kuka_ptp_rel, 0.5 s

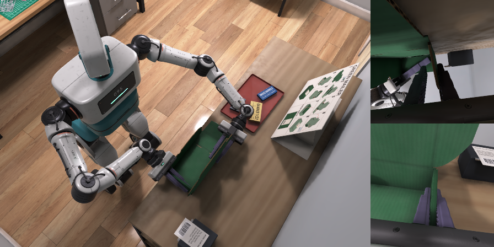R joints 93 25 -118 118 -164 80 -67, 567 -77 29, 89 4 -46, 4 -100 0, 9. L joints 66 37 -71 54 -31 72 -94, 586 102 50, 3 -97 -26, 100 3 -1, 24. Torso joints 297. Base. Camera 795 -418 1348, -28 39 -88, 79 62 2

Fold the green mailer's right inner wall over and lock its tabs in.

R: GRIP(4.1)
L: PTP_REL {A1 1.81, A2 4.86, A3 2.04, A4 -5.37, A5 0.53, A6 9.86, A7 -0.96}
L: GRIP(23.7)
